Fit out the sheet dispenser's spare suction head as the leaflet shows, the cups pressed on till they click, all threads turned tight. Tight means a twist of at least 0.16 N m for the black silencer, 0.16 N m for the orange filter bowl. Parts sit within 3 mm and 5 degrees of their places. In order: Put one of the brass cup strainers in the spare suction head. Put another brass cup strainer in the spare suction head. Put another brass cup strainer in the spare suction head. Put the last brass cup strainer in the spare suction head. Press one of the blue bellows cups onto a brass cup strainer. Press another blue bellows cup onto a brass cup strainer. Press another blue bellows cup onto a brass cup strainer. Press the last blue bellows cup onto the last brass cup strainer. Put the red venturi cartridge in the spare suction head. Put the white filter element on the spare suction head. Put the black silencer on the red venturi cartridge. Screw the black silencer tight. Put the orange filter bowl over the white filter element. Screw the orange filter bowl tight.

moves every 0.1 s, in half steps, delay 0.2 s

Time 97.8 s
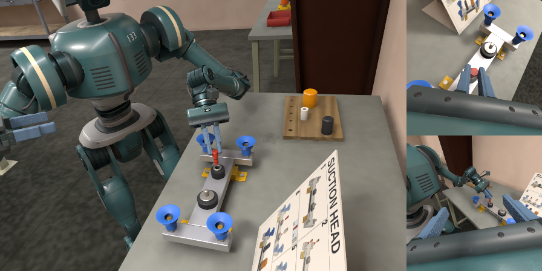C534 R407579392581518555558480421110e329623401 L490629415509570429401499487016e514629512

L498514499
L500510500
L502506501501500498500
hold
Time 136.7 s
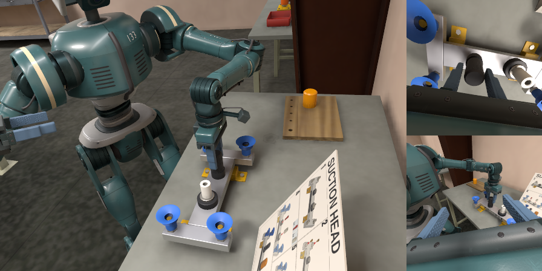C534 R407579392581518555558480421110e329623401 L489638415500600499465499406044e524591482

L499500502498390499500
L499500502500398500480
L498500499500438500500
L500500500500488500500
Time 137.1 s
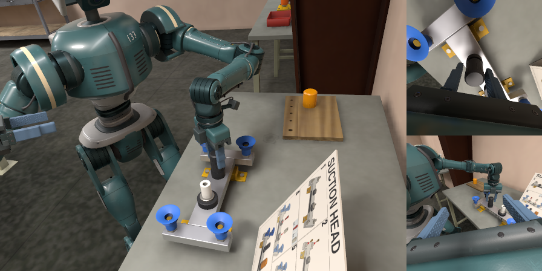C534 R407579392581518555558480421110e329623401 L490638415500600500545500411044e523593482

L499500502500544500500
L499500502502588501500
L500500500502608501500
L500500500502612501500
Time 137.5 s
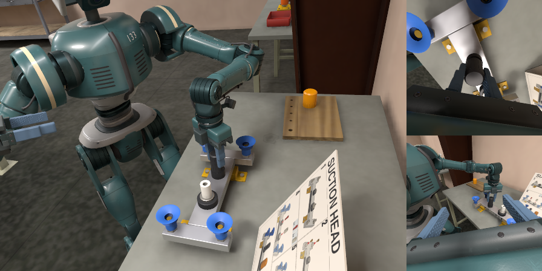C534 R407579392581518555558480421110e329623401 L490638415500600500550499413033e523594482

L500500500502612501500
L502500501502610501500
L502500501502608501500
L500500500502608501500
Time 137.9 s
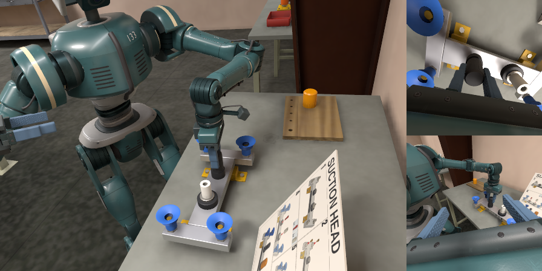C534 R407579392581518555558480421110e329623401 L489638415500600499470499405033e524591482

L500500500504610500500
L500500500504610500500
L500500500503610499500
L500500500503610499500
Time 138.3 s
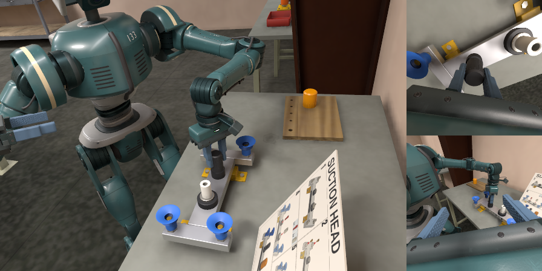C534 R407579392581518555558480421110e329623401 L489638415500600499415499447033e525589483

L500500500503612499500
L500500500503610499500
L500500500503610499500
L500500500503606499500
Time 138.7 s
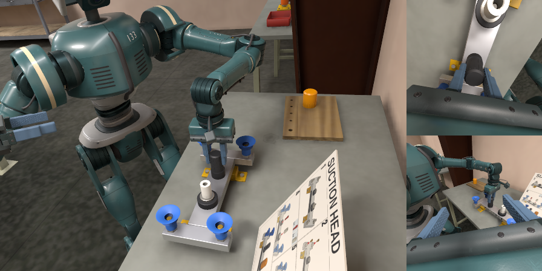C534 R407579392581518555558480421110e329623401 L489638415499600499403500526033e525587483

L500500500503582499500
L500500500501554498500
L500500500501540498500
L500500500501538498500
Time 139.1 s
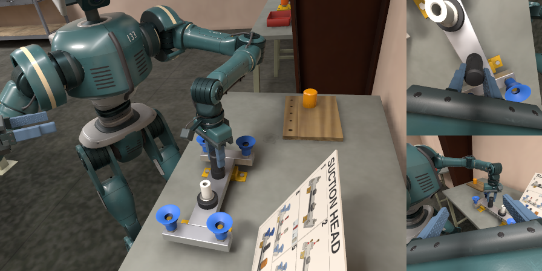C534 R407579392581518555558480421110e329623401 L490638415499600499450500586033e525586483

L500498500501540498500
L500498500501540498500
L500498500501538498500
L500498500501538498500
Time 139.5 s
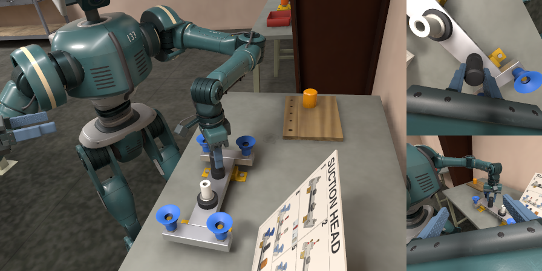C534 R407579392581518555558480421110e329623401 L490638415499600499477501597033e525585483

L500498500501540498500
L500498500501538498500
L500498500501530498500
L500498500501520498500
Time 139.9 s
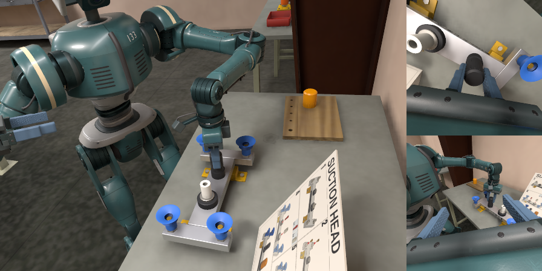C534 R407579392581518555558480421110e329623401 L490638415499600499501501600033e525585483

L500498500501516498500
L500500500499496502500
hold
hold
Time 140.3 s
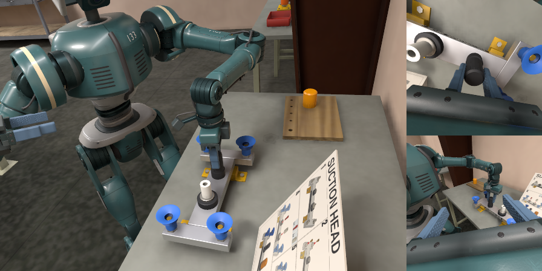C534 R407579392581518555558480421110e329623401 L490638415500600499516501599034e525584482

hold
hold
L500500500500498500514
hold
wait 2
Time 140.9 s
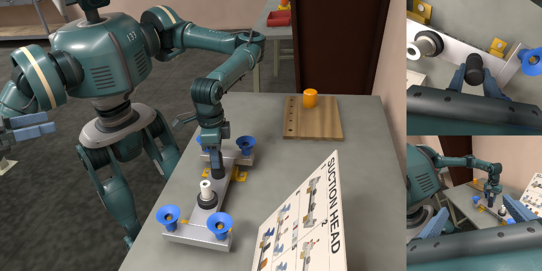C534 R407579392581518555558480421110e329623401 L490638415500600500513500599036e525584482

L500494500
L498484499
L498468499
L498452499
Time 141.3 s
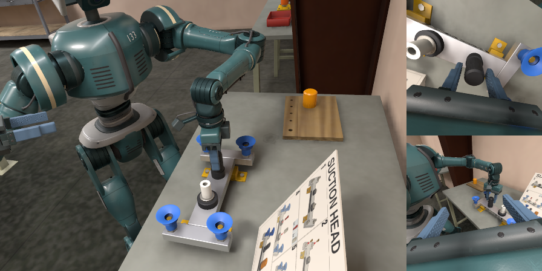C534 R407579392581518555558480421110e329623401 L490638415500600499513501599047e525584482

L510450511499492502500
L529468533499476502500
L544482548500464500519
L549488552500460500500
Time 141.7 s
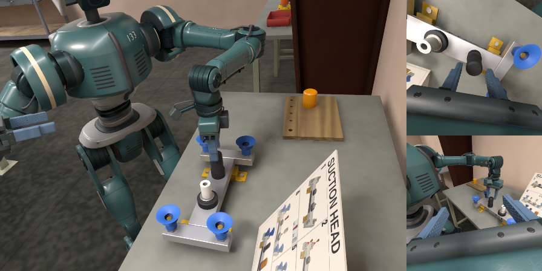C534 R407579392581518555558480421110e329623401 L490629416500600499510501599047e526580483

L547486552500460500500
L547488552502460501500
L547490552502462501500
L549490552500462500500
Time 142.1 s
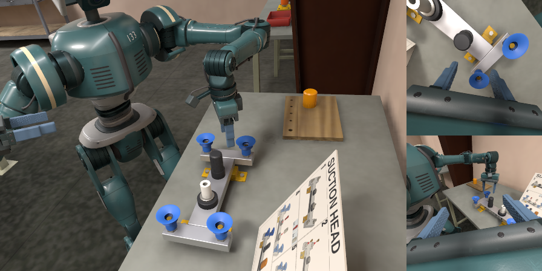C534 R407579392581518555558480421110e329623401 L499626425500600499486501599065e532579496

L549492552500462500500
L547494552502462501500
L549498552502460501500
L549500552500460500500
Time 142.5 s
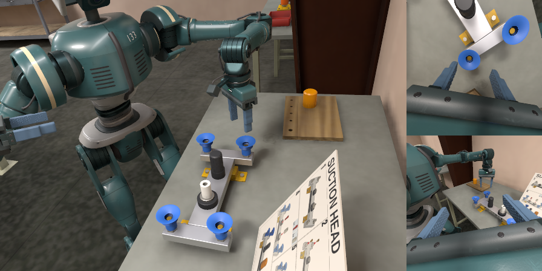C534 R407579392581518555558480421110e329623401 L510624436500600499458501591066e535578509

L547502552500462500500
L547502552500462500500
L547504552500462500500
L549508552500462500500
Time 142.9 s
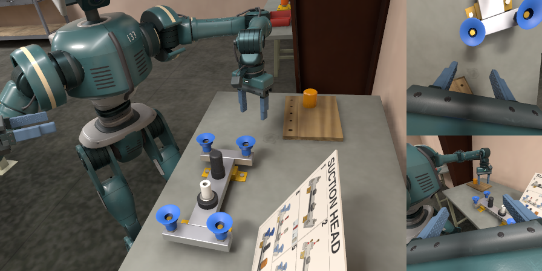C534 R407579392581518555558480421110e329623401 L521623449500600499431501572066e536578523

L549510552502462501500
L549510552502460501500
L548510550500460500500
L547512552500462500500
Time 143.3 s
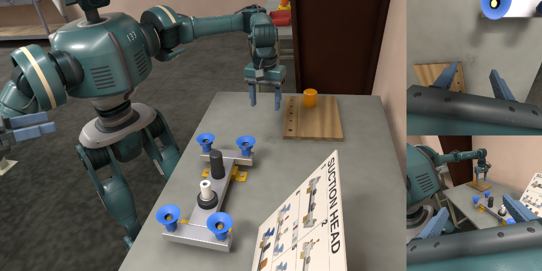C534 R407579392581518555558480421110e329623401 L531625459500600499415500552066e534579536

L547512552500462500500
L549510552501460498500
L548510550501462498500
L547512552500462500500
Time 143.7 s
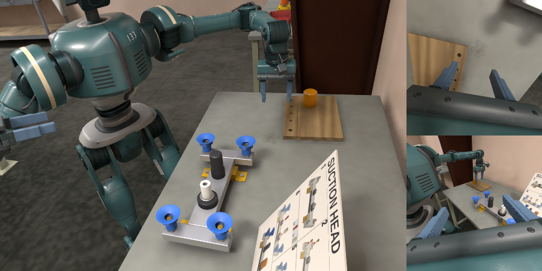C534 R407579392581518555558480421110e329623401 L542627471499600499402500521066e532579546

L547512552500462500500
L549512552502460501500
L548514550500460500500
L548514550500462500500
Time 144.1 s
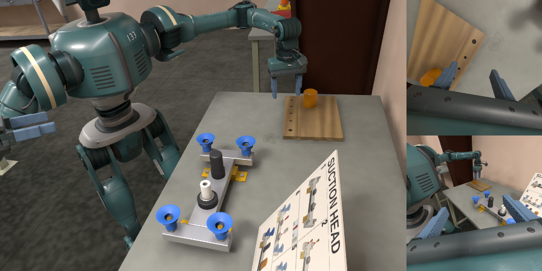C534 R407579392581518555558480421110e329623401 L553630482500600499400500492066e528578554

L547514552500462500500
L547514552500462500500
L547514552500462500500
L547514552501460498500
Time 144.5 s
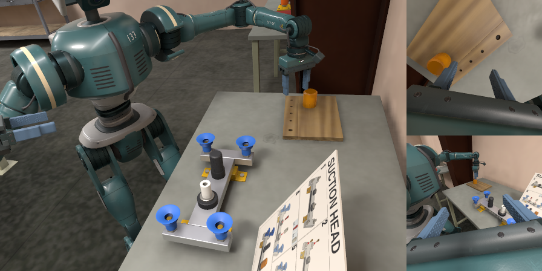C534 R407579392581518555558480421110e329623401 L563633493499600500407499464066e526578559

L545514551501462498500
L544514548500464500500
L537512540500470500500
L525508527500478500500
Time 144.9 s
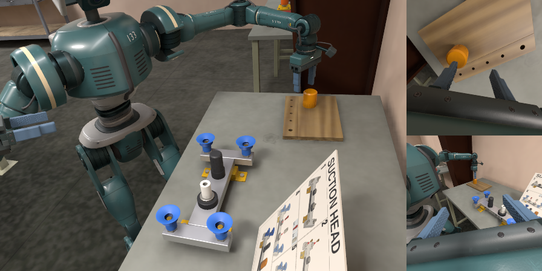C534 R407579392581518555558480421110e329623401 L574636504500600500421500439066e524578562

L513504515501488498500
hold
hold
hold
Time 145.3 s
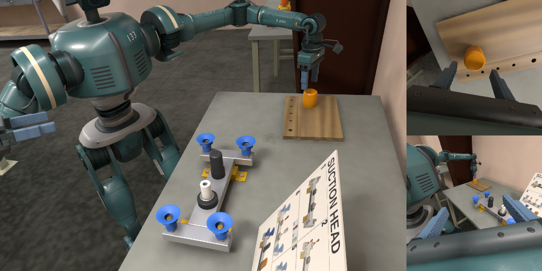C534 R407579392581518555558480421110e329623401 L580638510500600499433499426066e524578562

L503522497502502501500
L505544494
L505554494
L503548497
